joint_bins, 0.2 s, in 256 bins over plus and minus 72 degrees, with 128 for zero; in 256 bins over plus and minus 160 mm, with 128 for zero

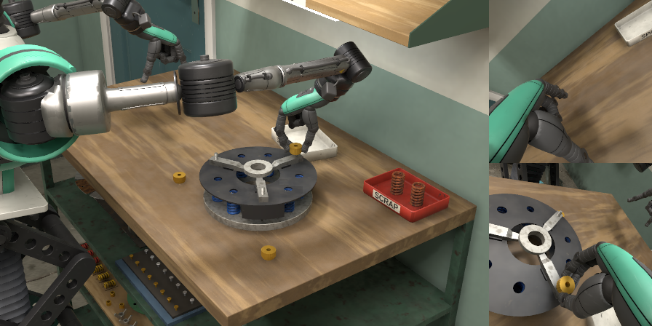R joints 103 28 -109 34 138 -104 -118, 575 -259 101, -1 -1 -100, -57 82 0, 18, tips 14 29 124, 24 63 125, 6 61 125, -10 43 56, -22 42 51. L joints 75 55 -59 126 53 -90 61, 486 155 147, 0 -1 -100, -100 0 0, 72, tips 16 13 123, 15 -106 124, 6 -43 74, -10 -40 66, -22 -39 59. Torso joints 238. Base. Camera -248 -1308 796, 48 73 -48, 83 -55 0

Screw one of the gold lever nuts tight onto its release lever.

127 128 131 126 126 127 128 9 129 129 128 128 128 128 128 128 128 128 128 128 128 128 128 128 128 128 128 128 128 128 192 128 128 128 128 128 128 128 128 128 128 128 128 128 128 128 128 128 128 128
